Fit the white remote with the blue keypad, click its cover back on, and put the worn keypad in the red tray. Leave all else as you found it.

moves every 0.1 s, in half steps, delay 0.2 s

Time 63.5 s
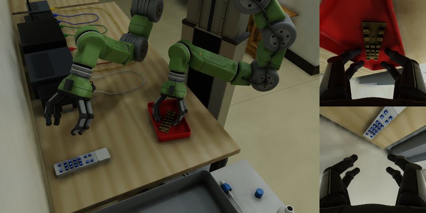C542 R437654397474575439592499461069t519457646i518542646m482543646r482458646e479646497 L514689443484586452595500468052t518535646i518467646m482471646r482529646e599649465

L501456502t500490498i500515497m500514497r500487497e490500500
L504446495497502502500t500500501i500500501m500498500r500502500e494496502
L507440483492506503500t500502501m500492502r500508502
L515426462486514505500t500503501
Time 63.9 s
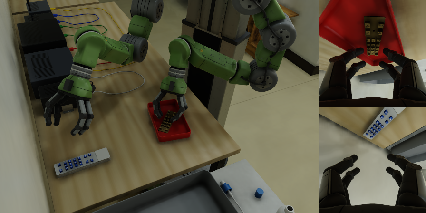C542 R437654397474575439592499461069t519457646i518542646m482543646r482458646e479646497 L514683443484587453595500468039t518529646i518474645m482477645r482523645e598649465

L523416444480522510500
L526424437478522511500i500499500e557476538
L522440445477520509500e552472544
L513464466484512505500e533478533
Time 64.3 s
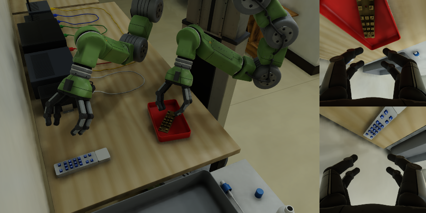C542 R437654397474575439592499461069t519457646i518542646m482543646r482458646e479646497 L516670437478583449592501461045t518531647i518470647m482470647r482530647e603647468

L505484486491506501500e519486516
L500496497
L500500500498500501500
L501500502
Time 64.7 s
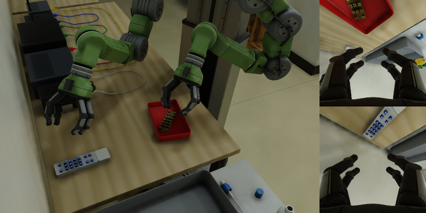C542 R437654397474575439592499461069t519457646i518542646m482543646r482458646e479645498 L519660427467575442587500450045t518531647i518470647m482470647r482530647e609643475

hold
hold
hold
hold
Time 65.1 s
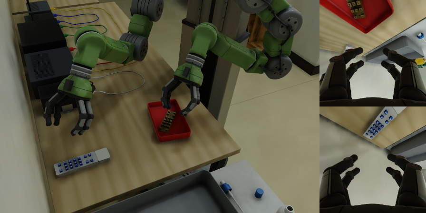C542 R437655397474575439592499461069t519457646i518542646m482543646r482458646e479645498 L519660427467574442587500450045t518531647i518470647m482470647r482530647e610642475

hold
hold
hold
hold
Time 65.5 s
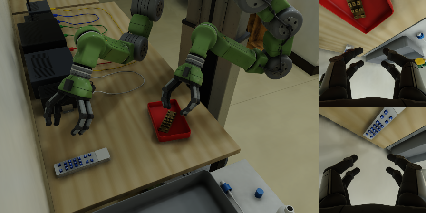C542 R437654397474575439592499461069t519457646i518542646m482543646r482458646e479645498 L519660427467574442587500450045t518531647i518470647m482470647r482530647e610642475

hold
hold
hold
hold
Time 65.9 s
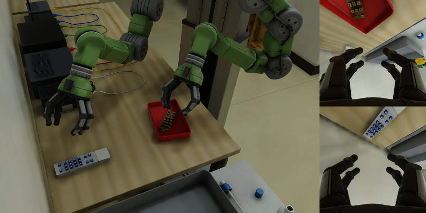C542 R437654397474575439592499461069t519457646i518542646m482543646r482458646e479645498 L519660427467574442587500450045t518531647i518470647m482470647r482530647e610642475

done
